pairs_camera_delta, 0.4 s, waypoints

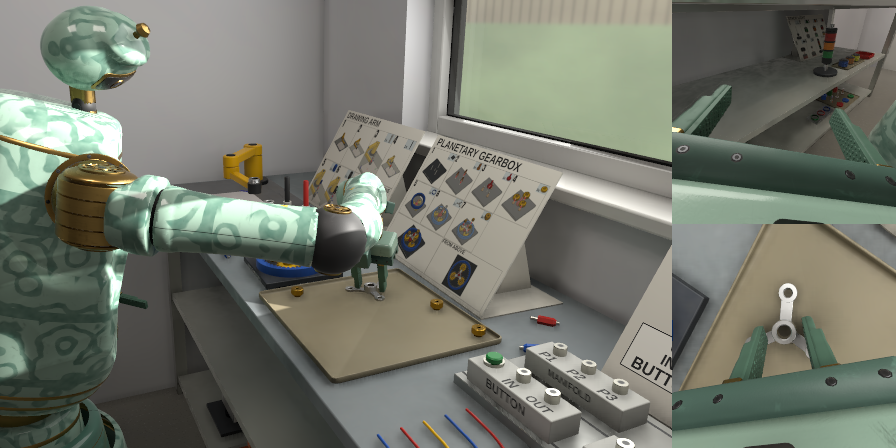R 69 117 1258, 11 79 60, 94 12 -32, 40. L -487 224 1480, 95 17 -28, -33 51 -80, 110. Base. Camera 1276, 1 -95 -30

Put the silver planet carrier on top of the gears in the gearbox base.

R: position x=+0 y=-1 z=+0 rotation rx=+0.0 ry=+0.4 rz=+0.1 grip=-40 | L: position x=+0 y=+0 z=+0 rotation rx=+0.2 ry=-0.1 rz=+0.1 | base forward=+0 left=+0 turn_left=+0.0
